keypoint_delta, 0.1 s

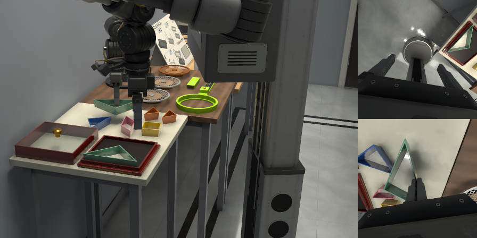R -226 751 1943, 0 100 -9, -6 9 99, 2. L -97 537 1282, 0 100 0, -10 0 99, 110. Camera 821, 1 39 92, 100 -2 0

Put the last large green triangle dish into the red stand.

R488481432512501506503500496 L500500499500500501500500501
